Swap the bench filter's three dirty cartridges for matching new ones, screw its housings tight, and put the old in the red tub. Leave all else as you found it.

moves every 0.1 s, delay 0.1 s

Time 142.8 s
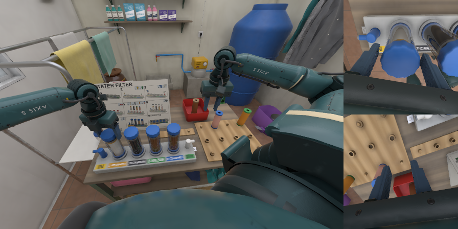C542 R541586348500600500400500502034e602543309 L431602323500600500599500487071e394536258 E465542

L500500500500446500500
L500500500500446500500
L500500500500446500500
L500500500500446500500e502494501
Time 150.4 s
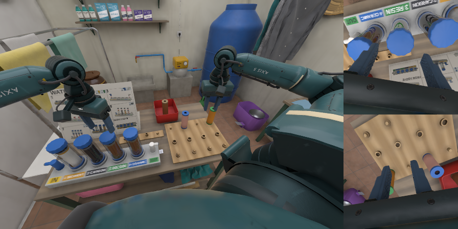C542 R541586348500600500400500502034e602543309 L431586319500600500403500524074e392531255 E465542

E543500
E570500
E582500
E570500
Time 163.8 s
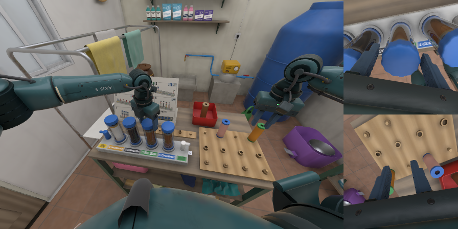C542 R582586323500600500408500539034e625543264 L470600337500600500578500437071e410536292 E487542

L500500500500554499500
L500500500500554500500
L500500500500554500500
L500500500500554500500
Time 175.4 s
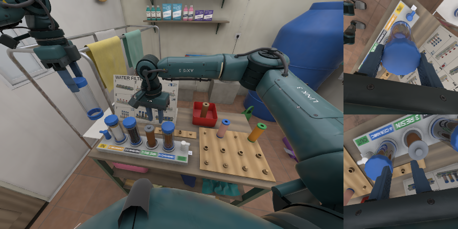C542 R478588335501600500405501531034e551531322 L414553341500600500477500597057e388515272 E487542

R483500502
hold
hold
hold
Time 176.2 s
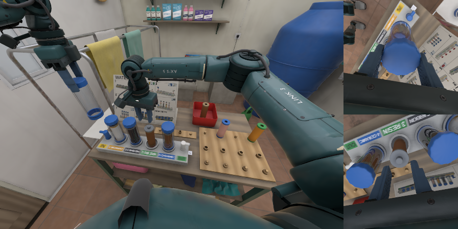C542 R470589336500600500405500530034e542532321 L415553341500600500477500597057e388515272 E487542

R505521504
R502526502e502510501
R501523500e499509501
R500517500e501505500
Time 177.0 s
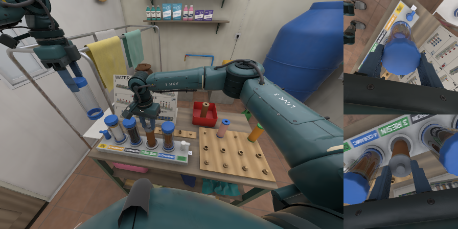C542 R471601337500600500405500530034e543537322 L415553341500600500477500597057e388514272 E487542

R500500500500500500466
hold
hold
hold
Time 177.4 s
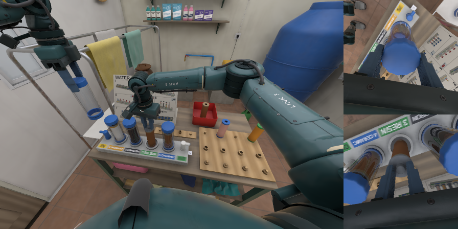C542 R471601337500600500405500530017e543537322 L415553341500600500477500597057e388514272 E487542

hold
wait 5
R500499501
hold
hold
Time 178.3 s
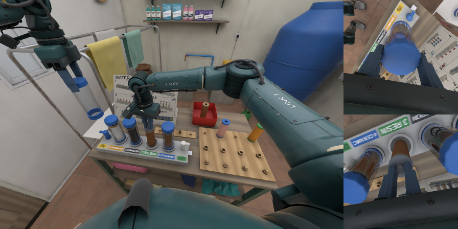C542 R471601338500600500405500530014e543537322 L415553341500600500477500597057e388514272 E487542

hold
R500485500
R501469500
R509461500
R520464499
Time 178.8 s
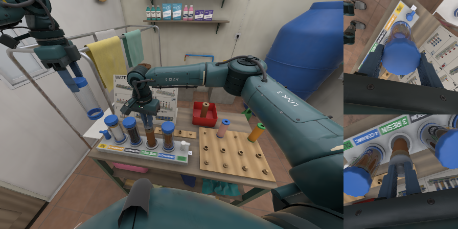C542 R471597338500600500405500530014e543534322 L415553341500600500477500597057e388514272 E487542

R535473501
R546486501
R553497501
R555505501
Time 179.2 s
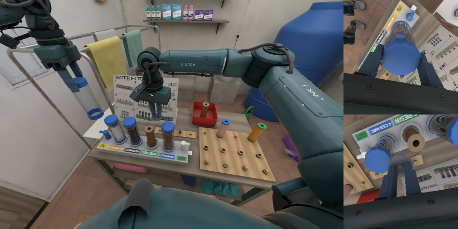C542 R484584338500600500405500530014e557529321 L415553341500600500477500597057e388514272 E487542

R554510501
R552513501e547506486
R552516501e545507483
R552518501e544509480
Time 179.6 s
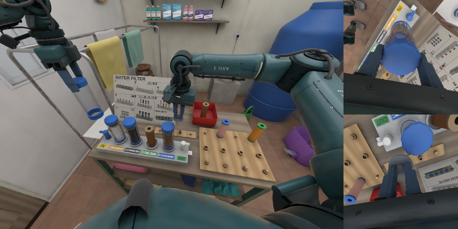C542 R507587338500600500405500530014e578531316 L415553341500600500477500597057e388514272 E487542

R551522501e542512478
R548525501
R544530501
R541535501500500500500
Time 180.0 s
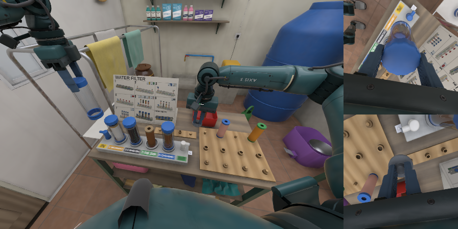C542 R529596338500600500405500530014e596536307 L415553341500600500477500597057e388514272 E487542

R534541501
R527546500
R517542500
R508533500
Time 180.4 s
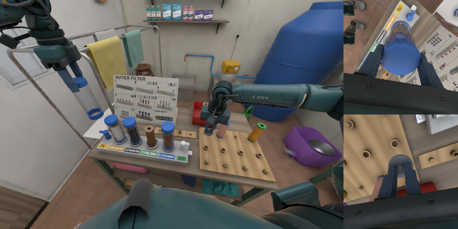C542 R542610338500600500405500530014e605543300 L414553341500600500477500597057e388514272 E487542

R502518500
hold
R500500500
hold
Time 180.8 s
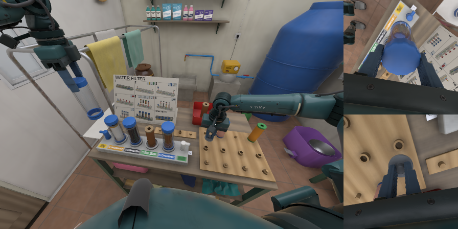C542 R545622337500600500405500530014e605546299 L415553341500600500477500597057e388514272 E487542

R500501499
R498508493
R496515488e499502501
R495518488
R496517492500500501500
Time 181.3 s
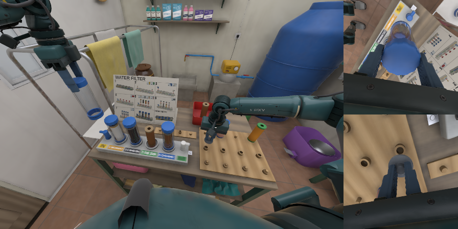C542 R545625335500600500405500530014e605547299 L415553341500600500477500597057e388514272 E487542

R498517496
R500515499
R500514500
R500512500
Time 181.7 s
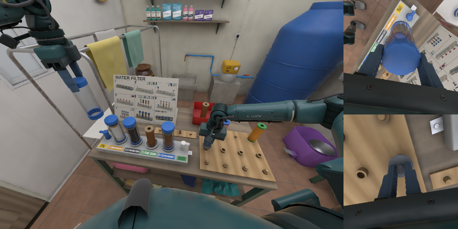C542 R544632333500600500405500530014e604549300 L415553341500600500477500597057e388514272 E487542

R500508500
hold
hold
R500501500500500500516
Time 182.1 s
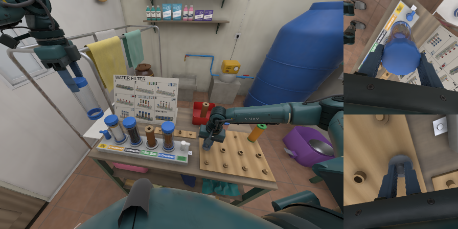C542 R544635333500600500405500530014e603551301 L415553341500600500477500597057e388514272 E487542

hold
hold
hold
R500492500
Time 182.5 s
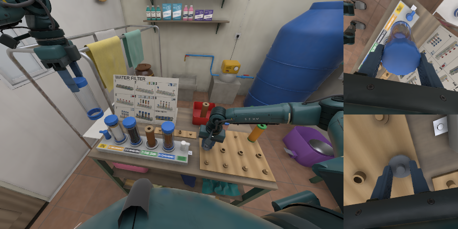C542 R544636333500600500405500530030e603551301 L415553341500600500477500597057e388514272 E487542

R500478500
R499464501
R497454500
R492450500e500481501
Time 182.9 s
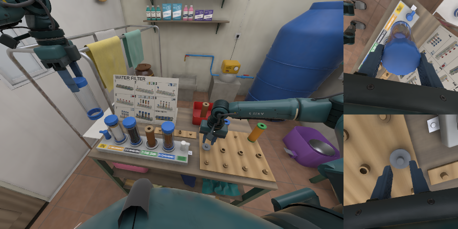C542 R543625333500600500405499530030e605548299 L415553341500600500477500597057e388514272 E487542

R486450501
R479453501499500499532
R472457501
R465463502
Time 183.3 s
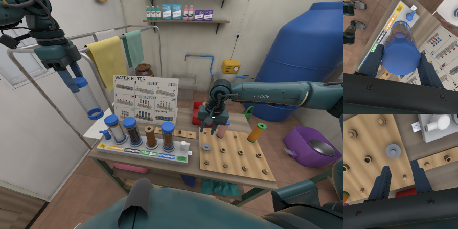C542 R536604333500600500405500530040e603541301 L414553341500600500477500597057e388514272 E487542

R459470502
R454478502e463486524
R450484502
R449491502
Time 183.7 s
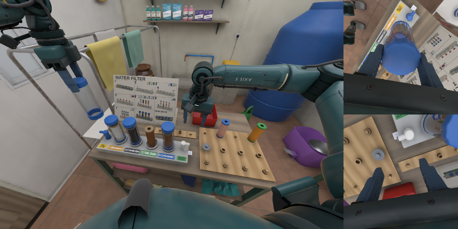C542 R518593335500600500405500530062e591535310 L415553341500600500477500597057e388514272 E487542

R447496502
R448499502
R447500502
R447501502
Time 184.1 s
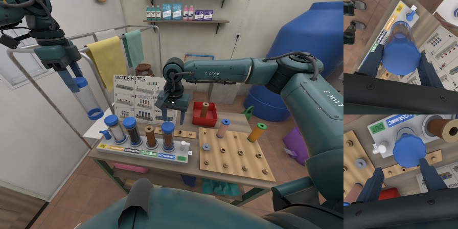C542 R496591336500600499405501530062e571533319 L415553341500600500477500597057e388514272 E487542

R448501502e450496505
R453500502e454497502
R463500502
R475500501501500501500
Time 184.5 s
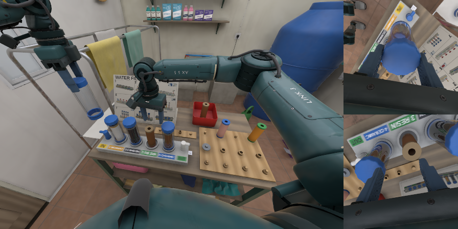C542 R478591337500600499405501530062e550532322 L415553341500600500477500597057e388514272 E487542

R489500501
R498500501
hold
hold
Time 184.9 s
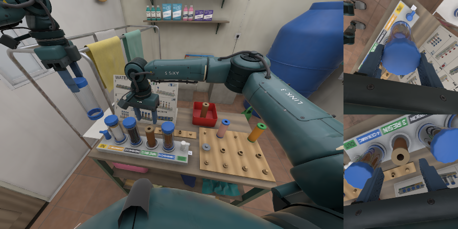C542 R471591337500600500405500530062e543533322 L415553341500600500477500597057e388514272 E487542

R501513500
R501527500
R501538501
R500538501
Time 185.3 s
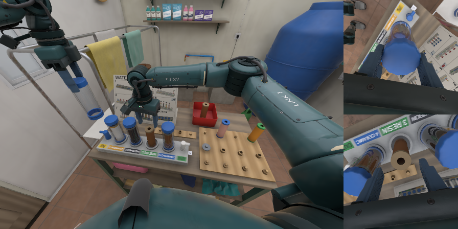C542 R471598337500600500405500530062e543536322 L415553341500600500477500597057e388514272 E487542

R500534500
R499525499
R500514499
hold
